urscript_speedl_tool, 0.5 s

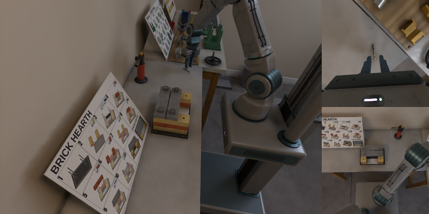R 210 646 1082, 0 100 -1, 80 0 61, 23. Base. Camera 683, 4 68 73, 100 -6 0

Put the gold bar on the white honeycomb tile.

speedl(in_tool([0.010, -0.003, 0.015, 0.00, 0.00, -0.01]), a=5)
rq_move(201)
set_base([0.000, 0.000, 0.000])
